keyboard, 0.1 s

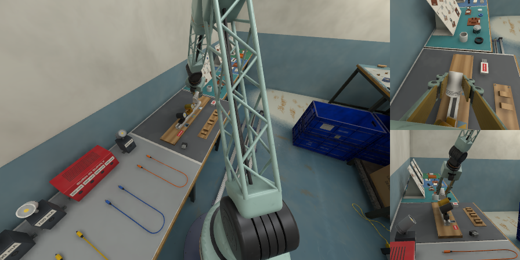R 17 572 1012, 7 80 60, 91 19 -36, 44. Base. Head -32 45. Camera 716, 0 70 71, 100 0 0

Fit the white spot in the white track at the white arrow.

> d1 f3 x10
